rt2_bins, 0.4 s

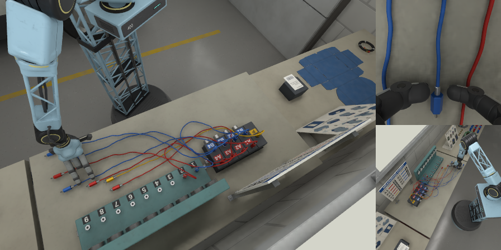R 264 -631 7, 2 -8 -100, 87 -49 6, 22, tips 0 -24 158, 30 124 157, 0 22 160, -30 123 159. Base. Camera 796 -588 907, -19 40 -89, 84 54 6

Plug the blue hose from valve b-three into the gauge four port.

0 128 128 128 128 128 128 233 128 131 129 128 128 128 128 125 128 128 128 128 128 128 128
